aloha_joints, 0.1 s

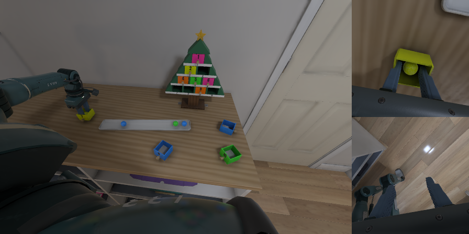R joints 19 125 -41 134 104 -56 36, 248 -420 118, -1 0 -100, -26 -97 1, 60. L joints 78 81 -95 57 -90 75 89, 361 700 34, -5 13 -99, -93 -38 0, 34. Torso joints 406. Base. Head 26 43. Camera 104 36 489, 66 32 -68, 44 -90 0
[1.363, 1.411, -1.659, 0.987, -1.574, 1.302, 1.556, 0.31, 0.331, 2.178, -0.724, 2.336, 1.817, -0.974, 0.631, 0.54, 0.406, 0.000, 0.000, 0.000, 0.452, 0.750]

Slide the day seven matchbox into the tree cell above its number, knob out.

[1.352, 1.373, -1.645, 0.921, -1.563, 1.349, 1.846, 0.33, 0.331, 2.178, -0.724, 2.336, 1.818, -0.973, 0.631, 0.54, 0.406, 0.000, 0.000, 0.000, 0.453, 0.750]
